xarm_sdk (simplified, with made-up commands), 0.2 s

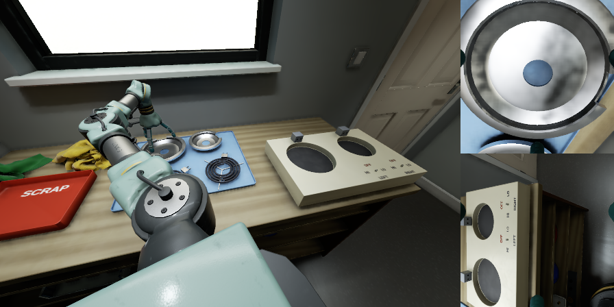R 744 -86 1305, 52 41 -75, -57 -49 -66, 142, tips 0 -82 147, 71 41 147, -71 41 147. L 10 821 1077, 0 0 -100, -59 81 0, 142, tips 0 82 147, 71 -41 147, -71 -41 147. Base. Head 64 40. Camera 61 79 1528, 33 69 -64, 90 -44 0
right.set_servo_cartesian([744.0, -85.6, 1305.1, -138.6, -1.1, -50.6])
right.set_gripper_position(850)
right.move_thumb(0.0, -81.8, 146.7)
right.move_index(70.7, 40.8, 146.7)
right.move_middle(-70.7, 40.8, 146.7)
left.set_servo_cartesian([10.5, 821.3, 1076.6, -179.9, -0.2, -143.7])
left.set_gripper_position(850)
left.move_thumb(0.0, 82.0, 146.6)
left.move_index(71.1, -41.0, 146.5)
left.move_middle(-71.1, -41.0, 146.5)
base.move(0.0, 0.0, 0.0)
head.move(64.0, 40.0)

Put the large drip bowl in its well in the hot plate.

right.set_servo_cartesian([744.1, -85.3, 1305.1, -138.6, -1.1, -50.6])
left.set_servo_cartesian([22.6, 823.8, 1033.9, -180.0, -0.1, -143.7])
base.move(0.1, -0.1, 0.0)
